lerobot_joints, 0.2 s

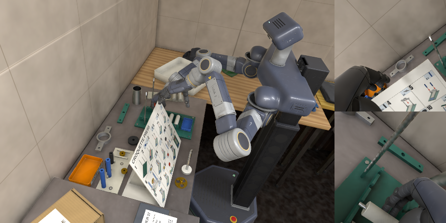R joints 14 81 -93 78 57 -74 69, 549 -5 875, -18 0 -98, 98 1 -18, 19, tips 15 29 124, 24 63 126, 7 63 126, -10 42 56, -22 41 51. L joints 64 101 -53 112 85 -96 50, 437 230 1142, 0 0 -100, -100 0 0, 96, tips 15 12 123, 21 -106 124, 4 -106 125, -13 -107 122, -28 -104 102. Torso joints 553. Base. Camera 343 1035 1744, 12 -77 -63, -97 -23 10
{"right_j1.pos": 14.4, "right_j2.pos": 80.6, "right_j3.pos": -93.4, "right_j4.pos": 78.4, "right_j5.pos": 56.7, "right_j6.pos": -73.5, "right_j7.pos": 68.7, "right_grip.pos": 19, "right_thumb_x.pos": 14.6, "right_thumb_y.pos": 29.4, "right_thumb_z.pos": 124.2, "right_index_x.pos": 24.0, "right_index_y.pos": 62.9, "right_index_z.pos": 125.6, "right_middle_x.pos": 6.6, "right_middle_y.pos": 63.1, "right_middle_z.pos": 125.7, "right_ring_x.pos": -10.3, "right_ring_y.pos": 41.8, "right_ring_z.pos": 55.9, "right_little_x.pos": -21.8, "right_little_y.pos": 41.2, "right_little_z.pos": 50.9, "left_j1.pos": 63.5, "left_j2.pos": 100.6, "left_j3.pos": -53.3, "left_j4.pos": 112.4, "left_j5.pos": 85.2, "left_j6.pos": -96.1, "left_j7.pos": 49.5, "left_grip.pos": 100, "left_thumb_x.pos": 15.0, "left_thumb_y.pos": 12.0, "left_thumb_z.pos": 123.1, "left_index_x.pos": 21.1, "left_index_y.pos": -105.7, "left_index_z.pos": 124.2, "left_middle_x.pos": 4.0, "left_middle_y.pos": -106.2, "left_middle_z.pos": 125.3, "left_ring_x.pos": -12.5, "left_ring_y.pos": -106.9, "left_ring_z.pos": 121.5, "left_little_x.pos": -28.1, "left_little_y.pos": -104.4, "left_little_z.pos": 102.2, "t1.pos": 552.8, "forward.pos": 0.0, "left.pos": 0.0, "turn_left.pos": 0.0}

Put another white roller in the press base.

{"right_j1.pos": 13.3, "right_j2.pos": 79.4, "right_j3.pos": -93.9, "right_j4.pos": 76.3, "right_j5.pos": 55.3, "right_j6.pos": -72.1, "right_j7.pos": 68.7, "right_grip.pos": 4, "right_thumb_x.pos": 16.3, "right_thumb_y.pos": 44.2, "right_thumb_z.pos": 120.0, "right_index_x.pos": 22.8, "right_index_y.pos": 55.5, "right_index_z.pos": 123.5, "right_middle_x.pos": 6.0, "right_middle_y.pos": 56.0, "right_middle_z.pos": 122.4, "right_ring_x.pos": -10.6, "right_ring_y.pos": 42.1, "right_ring_z.pos": 55.7, "right_little_x.pos": -21.4, "right_little_y.pos": 41.2, "right_little_z.pos": 50.7, "left_j1.pos": 63.6, "left_j2.pos": 100.6, "left_j3.pos": -53.2, "left_j4.pos": 112.5, "left_j5.pos": 85.2, "left_j6.pos": -96.2, "left_j7.pos": 49.6, "left_grip.pos": 100, "left_thumb_x.pos": 15.0, "left_thumb_y.pos": 12.0, "left_thumb_z.pos": 123.1, "left_index_x.pos": 21.1, "left_index_y.pos": -105.7, "left_index_z.pos": 124.2, "left_middle_x.pos": 4.0, "left_middle_y.pos": -106.2, "left_middle_z.pos": 125.3, "left_ring_x.pos": -12.5, "left_ring_y.pos": -106.9, "left_ring_z.pos": 121.5, "left_little_x.pos": -28.1, "left_little_y.pos": -104.4, "left_little_z.pos": 102.2, "t1.pos": 552.8, "forward.pos": 0.0, "left.pos": 0.0, "turn_left.pos": 0.0}
